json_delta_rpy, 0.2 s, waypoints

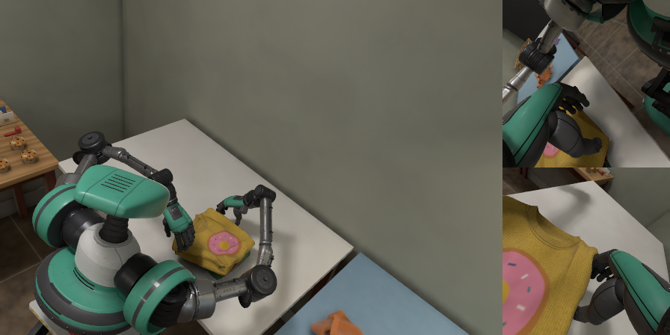R 568 -57 73, -9 1 -100, -7 100 2, 57, tips 15 11 125, 21 83 125, 4 83 125, -12 84 122, -28 86 110. L 307 -32 145, 7 -2 -100, 19 98 0, 57, tips 15 -11 124, 21 -83 125, 4 -83 125, -12 -84 122, -28 -86 109. Base. Camera -354 -625 1197, 69 39 -61, 60 -78 18

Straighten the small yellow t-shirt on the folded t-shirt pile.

{"right": {"thumb": {"thumb_x": 0.0, "thumb_y": 0.1, "thumb_z": 0.0}, "index": {"index_x": 0.0, "index_y": 0.5, "index_z": 0.5}, "ring": {"ring_x": 0.0, "ring_y": -0.4, "ring_z": 0.0}, "little": {"little_x": 0.0, "little_y": -0.6, "little_z": -0.2}}, "left": {"position": {"x": -9.1, "y": -10.8, "z": -23.4}, "rotation": {"roll": 0.3, "pitch": -0.4, "yaw": -4.0}, "thumb": {"thumb_x": 0.1, "thumb_y": 0.3, "thumb_z": 0.0}, "index": {"index_x": 0.0, "index_y": -0.1, "index_z": 0.0}, "middle": {"middle_x": 0.0, "middle_y": -0.1, "middle_z": 0.0}, "ring": {"ring_x": 0.0, "ring_y": 0.2, "ring_z": 0.0}, "little": {"little_x": 0.1, "little_y": 0.3, "little_z": -0.9}}}
